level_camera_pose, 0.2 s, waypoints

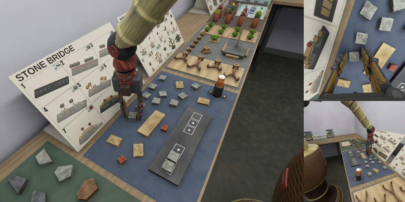R -93 519 474, 0 100 0, 99 1 -10, 43. Base. Camera 545, -3 70 72, 100 4 0
R477630368500600500599501490043 B500500500

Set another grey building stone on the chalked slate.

R477630368499600500599501490023 B500499500
